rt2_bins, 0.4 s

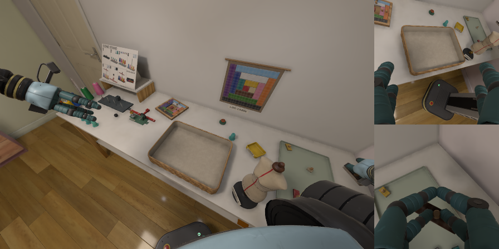R 109 -722 233, 15 -72 -68, -98 -21 0, 0, tips 19 -6 131, 19 7 131, -19 12 131, -19 -12 131. L 522 175 435, 2 -74 -68, -82 -40 41, 112, tips 19 66 131, 19 -66 131, -19 -66 131, -19 66 131. Base. Camera 128 -25 699, 65 -21 -73, -31 -95 0

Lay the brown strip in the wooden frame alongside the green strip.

0 134 166 181 128 128 176 255 128 128 128 128 128 128 128 128 128 128 128 128 128 128 128 128 128 128 0 128 128 128 128 128 128 128 128 128 128 128 128 128 128 128
